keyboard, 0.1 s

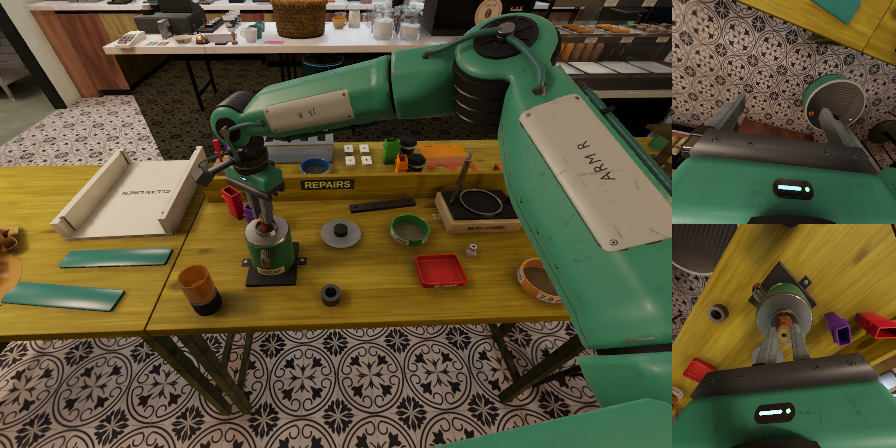R -154 415 456, 1 100 -1, -84 1 54, 20. L -615 305 140, 0 100 0, 99 0 17, 110. Base. Head -10 44. Camera 579, 0 70 72, 100 0 0

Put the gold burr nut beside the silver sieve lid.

R> w1 q12 x20
